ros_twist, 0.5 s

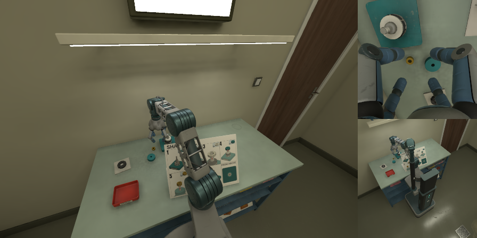R 666 72 149, 0 1 -100, -58 82 0, 69, tips 0 -44 157, 44 0 158, 0 44 157, -45 0 158. Base. Camera 24 135 726, 79 -26 -56, -32 -95 0

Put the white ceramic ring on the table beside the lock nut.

twist: {linear: {x: 0.080, y: -0.135, z: -0.051}, angular: {x: 0.00, y: 0.00, z: 0.00}}
gripper: {position: 0.070}
thumb: {thumb_x: 0.000, thumb_y: 0.000, thumb_z: 0.000}
index: {index_x: 0.000, index_y: 0.000, index_z: 0.000}
middle: {middle_x: 0.000, middle_y: 0.000, middle_z: 0.000}
ring: {ring_x: 0.000, ring_y: 0.000, ring_z: 0.000}
cmd_vel: {linear: {x: 0.000, y: 0.000}, angular: {z: 0.000}}
